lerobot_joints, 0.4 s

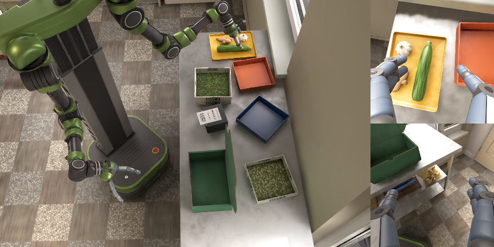R joints 28 -13 120 65 -96 40, 493 -235 162, 79 22 -58, 27 -96 0, 126, tips 0 -75 146, 12 74 147, -12 74 147. L joints 78 22 87 43 -100 63, 290 774 138, 22 43 -88, 78 -62 -11, 91, tips 0 55 146, 12 -54 147, -12 -54 147. Torso joints 658. Base. Camera 1091 -387 1634, -37 33 -87, 72 70 -5
{"right_j1.pos": 27.5, "right_j2.pos": -13.5, "right_j3.pos": 120.4, "right_j4.pos": 64.7, "right_j5.pos": -96.3, "right_j6.pos": 40.2, "right_grip.pos": 100, "right_thumb_x.pos": 0.0, "right_thumb_y.pos": -74.9, "right_thumb_z.pos": 145.6, "right_index_x.pos": 11.5, "right_index_y.pos": 73.6, "right_index_z.pos": 146.7, "right_middle_x.pos": -11.5, "right_middle_y.pos": 73.6, "right_middle_z.pos": 146.7, "left_j1.pos": 78.1, "left_j2.pos": 22.0, "left_j3.pos": 87.1, "left_j4.pos": 42.7, "left_j5.pos": -100.0, "left_j6.pos": 63.2, "left_grip.pos": 72, "left_thumb_x.pos": 0.0, "left_thumb_y.pos": 55.0, "left_thumb_z.pos": 145.9, "left_index_x.pos": 11.5, "left_index_y.pos": -53.5, "left_index_z.pos": 146.9, "left_middle_x.pos": -11.5, "left_middle_y.pos": -53.5, "left_middle_z.pos": 146.9, "t1.pos": 658.0, "forward.pos": 0.0, "left.pos": 0.0, "turn_left.pos": 0.0}

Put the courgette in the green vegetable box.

{"right_j1.pos": 27.4, "right_j2.pos": -13.5, "right_j3.pos": 120.4, "right_j4.pos": 64.7, "right_j5.pos": -96.3, "right_j6.pos": 40.2, "right_grip.pos": 100, "right_thumb_x.pos": 0.0, "right_thumb_y.pos": -74.8, "right_thumb_z.pos": 145.6, "right_index_x.pos": 11.5, "right_index_y.pos": 73.6, "right_index_z.pos": 146.8, "right_middle_x.pos": -11.5, "right_middle_y.pos": 73.6, "right_middle_z.pos": 146.8, "left_j1.pos": 81.3, "left_j2.pos": 17.1, "left_j3.pos": 90.2, "left_j4.pos": 37.0, "left_j5.pos": -106.2, "left_j6.pos": 53.5, "left_grip.pos": 51, "left_thumb_x.pos": 0.0, "left_thumb_y.pos": 40.8, "left_thumb_z.pos": 145.9, "left_index_x.pos": 11.5, "left_index_y.pos": -41.3, "left_index_z.pos": 146.9, "left_middle_x.pos": -11.5, "left_middle_y.pos": -41.3, "left_middle_z.pos": 146.9, "t1.pos": 658.0, "forward.pos": 0.1, "left.pos": 0.0, "turn_left.pos": 0.0}
